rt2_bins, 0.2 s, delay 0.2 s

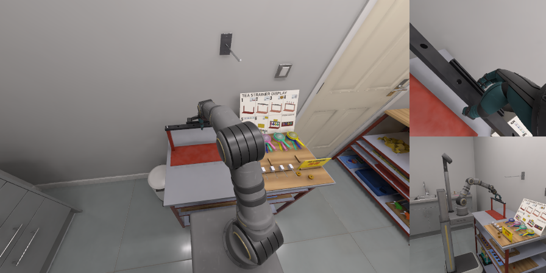R 598 86 1030, 1 0 -100, 100 -1 1, 50, tips 13 8 105, 18 70 106, 3 71 106. Base. Head -8 47. Camera 19 148 1553, 67 -9 -73, -14 -99 0

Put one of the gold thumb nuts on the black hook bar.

0 128 128 144 128 128 128 64 128 128 128 128 128 128 128 128 128 128 128 128 128 128
